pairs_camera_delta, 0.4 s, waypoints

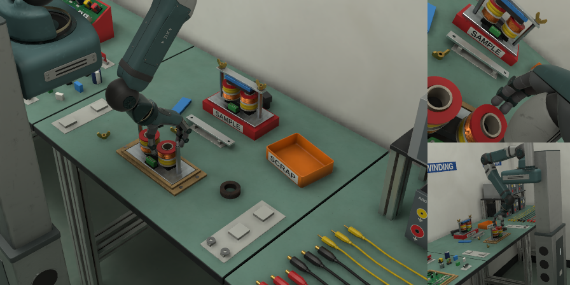R -117 7 1675, 0 77 63, 85 -33 41, 57, tips 16 10 125, 24 82 126, 7 82 126. Base. Camera 1136, -1 -78 -62

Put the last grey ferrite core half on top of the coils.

position x=+0 y=-9 z=-7 rotation rx=-0.1 ry=+0.1 rz=+0.0 grip=+4 thumb thumb_x=+0 thumb_y=-1 thumb_z=+0 index index_x=+0 index_y=+3 index_z=+0 middle middle_x=+0 middle_y=+3 middle_z=-1 | base forward=+0 left=+0 turn_left=+0.0
